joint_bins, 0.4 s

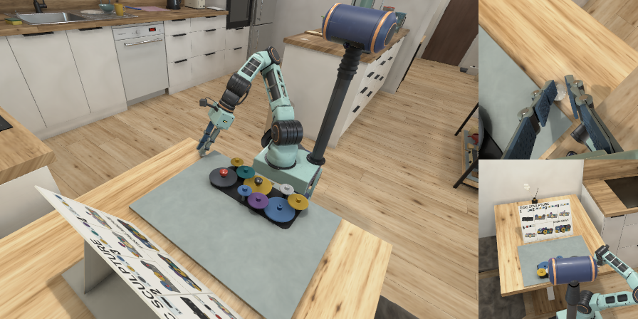R joints -46 -56 -53 138 116 -66 55, 310 -235 796, 40 -26 -88, -57 -82 -2, 25. Torso joints 55. Base. Camera 931 283 1372, -69 -38 -61, -54 84 9

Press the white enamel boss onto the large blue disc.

129 127 129 128 128 128 128 75 128 128 128 128
